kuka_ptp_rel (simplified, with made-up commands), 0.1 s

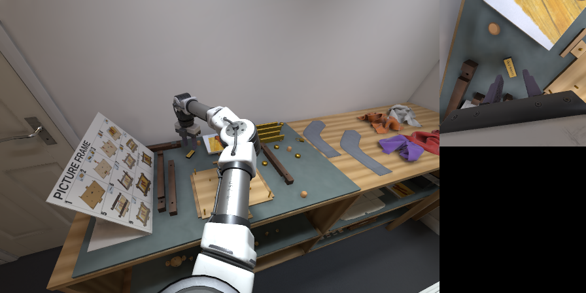R joints 35 102 -106 59 -71 84 67, 894 -71 921, -1 -1 -100, -71 -71 1, 42. Torso joints 628. Base. Camera 251 -24 1430, 74 -23 -64, -30 -96 0

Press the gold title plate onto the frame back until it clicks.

GRIP(42.1)
SET_base({forward 2.0, left 4.3, turn_left -0.31})
